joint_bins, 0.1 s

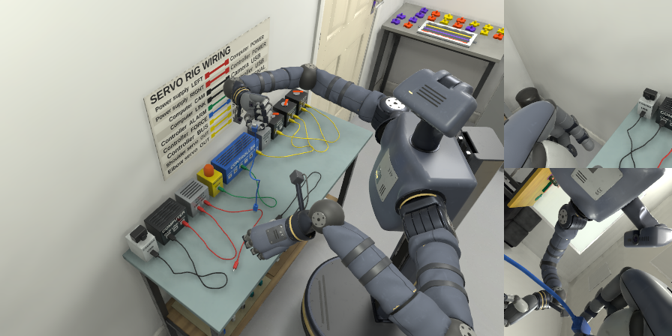R joints 92 41 -81 77 5 83 5, 512 -55 468, 13 98 15, -99 13 0, 4, tips 14 32 125, 16 57 126, 7 45 62, -10 43 56, -22 42 51. L joints 143 71 -117 123 -97 68 -92, 500 261 382, 22 -41 -88, -91 -42 -3, 9, tips 16 -30 124, 15 -64 125, 6 -43 74, -10 -40 66, -22 -39 59. Torso joints 705. Base. Camera 493 768 1172, 3 -68 -73, -100 -4 0

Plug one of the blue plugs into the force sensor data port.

133 127 133 126 131 125 133 0 128 128 128 128 128 128 128 128 128 128 128 128 128 128 128 128 128 128 128 128 128 128 24 128 128 128 128 128 128 128 128 128 128 128 128 128 128 128 128 128 128 128
